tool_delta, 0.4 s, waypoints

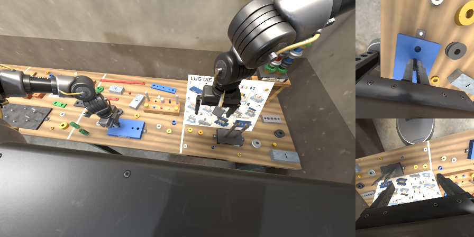R 134 401 246, 0 100 0, -99 0 12, 110. L -354 641 312, 0 100 -1, 11 1 99, 11. Base. Camera 699, 0 88 48, 100 0 0

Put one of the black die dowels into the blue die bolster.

R500500500 L501503502499500500517 B500500500
